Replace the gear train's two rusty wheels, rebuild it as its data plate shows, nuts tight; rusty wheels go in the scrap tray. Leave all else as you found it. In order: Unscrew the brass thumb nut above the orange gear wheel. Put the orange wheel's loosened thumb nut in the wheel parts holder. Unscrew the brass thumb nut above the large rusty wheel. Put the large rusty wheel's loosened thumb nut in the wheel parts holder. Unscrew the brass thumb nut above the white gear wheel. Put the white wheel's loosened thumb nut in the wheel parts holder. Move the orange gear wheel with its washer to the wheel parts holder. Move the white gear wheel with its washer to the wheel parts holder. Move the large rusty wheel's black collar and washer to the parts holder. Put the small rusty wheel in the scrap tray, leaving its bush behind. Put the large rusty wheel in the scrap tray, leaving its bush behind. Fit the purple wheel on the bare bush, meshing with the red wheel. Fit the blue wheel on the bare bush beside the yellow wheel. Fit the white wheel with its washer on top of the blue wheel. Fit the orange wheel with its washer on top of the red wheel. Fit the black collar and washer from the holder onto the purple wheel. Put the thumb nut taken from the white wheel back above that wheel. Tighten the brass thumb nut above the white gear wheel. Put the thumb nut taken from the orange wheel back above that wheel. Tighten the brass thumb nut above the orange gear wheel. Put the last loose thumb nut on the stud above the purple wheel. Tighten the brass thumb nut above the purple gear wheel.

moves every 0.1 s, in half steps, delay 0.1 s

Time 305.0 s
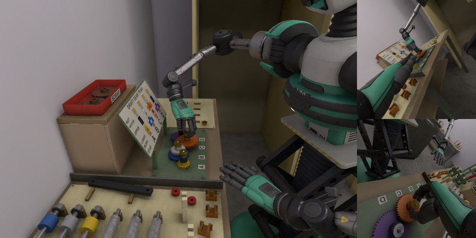C529 R503623443500600500557500418030t515524624i523570625m507570625r490540566l479539560e547547513 L542628362476588540546547425030t555396574i527356597m504347602r483355598l460378585e613552274

R500500500502370500500e425494417
R500500500504396500500m500496500
R500498500502444500500t499500499m500499500
Rt500513497i500496499m499496499r500500499l500500499
R502500502502498500500t502527491i499489497m499489496r500500497l500500497
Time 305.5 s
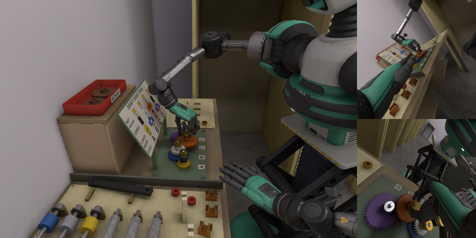C529 R503623443500600499599500483024t516526624i523566625m507566625r490540566l479539560e532546498 L542628362476588540546547425030t555396574i527356597m504347602r483355598l460378585e613552274

Rt503529489i499489496m499488495l501500497
R502500500502508500500t503530488i498488496m500488495r500500497
R504500500500550500500t504530487m500488494r500500497l501501498
R504500500500594500500t504531487i498487495m500487494l501501498e547502559
R504500502500622500500i498486495r500500497l500500498
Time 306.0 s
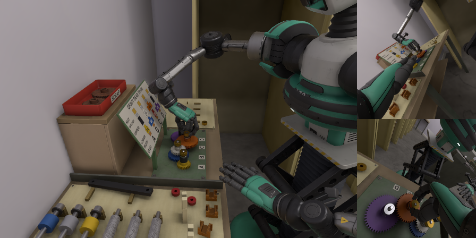C529 R502623443500600500593500464019t515530624i523564624m506564624r490540562l479540556e533547499 L542628362476588540546547425030t555396574i527356597m504347602r483355598l460378585e613552274

R504500500500628500500t503528489i499488496m499489495r500500497l500500498
R504502500500630500500t503525491i498490497m500490496l500500498e589498577
R504502500500630500500t503522492i499491498m500491497r500501497l500501498
R504502498498620500500t502520493i498492498m500492497l500501498
R502502500498606502500t502519494m500492497
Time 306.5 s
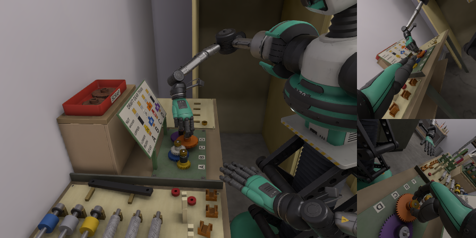C529 R502623443500600501513501401019t515530624i524564625m506564624r490540558l479540553e552547517 L542628362476588540546547425030t555396574i527356597m504347602r483355598l460378585e613552274

R502502500500596502500t502517495i499493498m500493497r499501499l500501499
R502502500500588500500l500501499
R500504500498584500500t503518494i499492498m500492497r499501499
R500504500498580502500t503520493i498491497m500491496r500502499
R500502500500580502500t503521492i498490497m499490496
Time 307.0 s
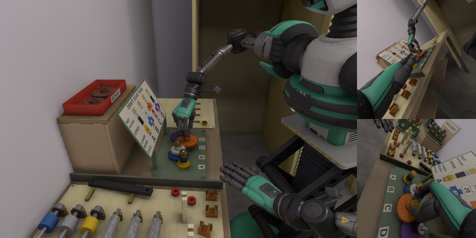C529 R503623443501600500440501420019t515530624i524565625m506565624r490542556l478542551e566548524 L542628362476588540546547425030t555396574i527356597m504347602r483355598l460378585e613552274

R500502500500582500500t503522492
R498502500500584502500t503525490i498487496m499488495
R498502500500596502500t503526490
R498502500500610502500
R496502500498622502500t503525490m500489496e397506442
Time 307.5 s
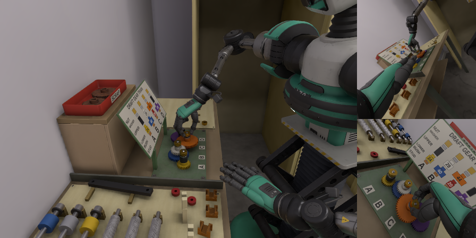C529 R503623443501600500402501480018t516531624i523565625m505564624r490543556l478542551e563549523 L542628362476588540546547425030t555396574i527356597m504347602r483355598l460378585e613552274

R496502502498628502500
R496502502500630502500e389508410
R496502502502632500500t502524491i498488496m500491497
R496502502502630500500e423522409
R496502502500628500500t501521492i499490497m500493497
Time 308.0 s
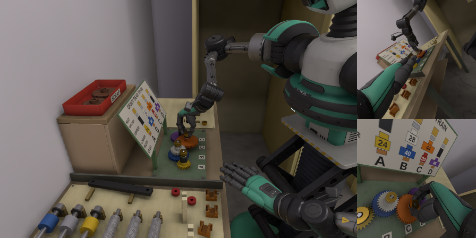C529 R503623442500600499437501577019t516530624i523564625m505563624r490543556l478542551e538551505 L542628362476588540546547425030t555396574i527356597m504347602r483355598l460378585e613552274

R498502502500594500500t500510497i500496499m500497499
R498502502t501500500i500501500m500500499
R498502502502478500500t501499500m500501500e502490508
R500502502500422502500t501499500i500502500m500501500
R500500502500386502500t501499500i500503500m500502500
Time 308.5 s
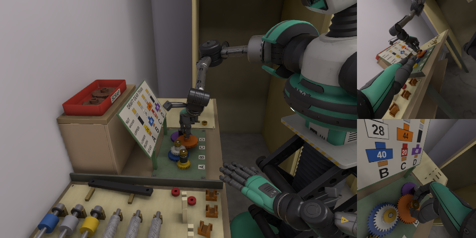C529 R502624442501600500470500595022t516527624i523565625m505565624r490543556l478542551e532555495 L542628362476588540546547425030t555396574i527356597m504347602r483355598l460378585e613552274

R502498502500374500500t500498500m500503500e565472579
R502498502502372500500i500501500m500502500
R502498502500372502500
R502500500500374502500
R502498500498378500500t499499500i500501500r500499504l500499503
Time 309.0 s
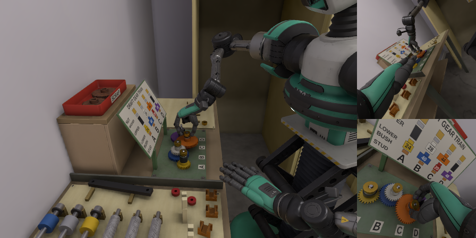C529 R503624443501600501402501520027t516525624i524568625m505568624r490543556l478542551e548550514 L542628362476588540546547425030t555396574i527356597m504347602r483355598l460378585e613552274

R502498500498388500500m501501501r500498504
R502496500498402500500r500499503
R500498500498414502500i500501501m501502501r500498504l501498503
R500498500498420500500l501498503
R498498500498422500500r500498503l500499502
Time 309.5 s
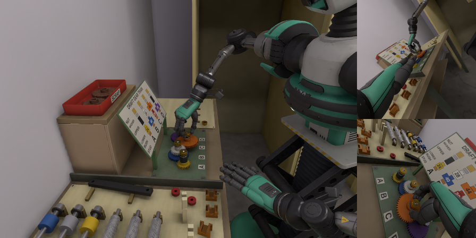C529 R503624443500600501422501438029t516524624i524569625m506569625r490540561l478540555e566548524 L542628362476588540546547425030t555396574i527356597m504347602r483355598l460378585e613552274

R498496500498422500500r500500502l500500502
R498498500498420500500r500500502
R500498500498414500500r500500502l501500502e458492483
R500498498498408500500r500500502
R500496500500400500500l500500502
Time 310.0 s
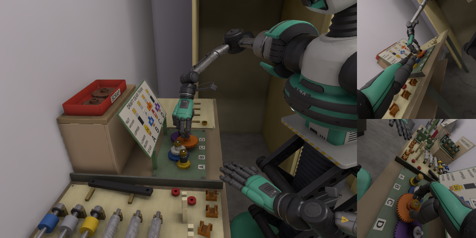C529 R503623443500600500479500402030t516524624i524569626m506570625r490540565l479539558e563548523 L542628362476588540546547425030t555396574i527356597m504347602r483355598l460378585e613552274

R502500500500388500500
R500498500500376500500l500500501e409498437
R500498500500372498500
R500498500502370500500t499504500i500495500m500496500
R500500500502370500500i500494500m500495500e425498419
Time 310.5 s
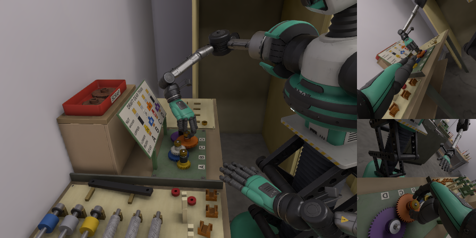C529 R503623443500600500570500429030t515524624i524569626m507570625r490540566l478539560e544547510 L542628362476588540546547425030t555396574i527356597m504347602r483355598l460378585e613552274

R500500500502388500500t500504500m500495500
R500500500502434500500t500501500m500499500
Rt501514496i499493497m499494497r500501499l500500499
R502500502t502528490i498487495m499488494r500500497l501500497
R502500502502500500500t503532487i498485494m499486494
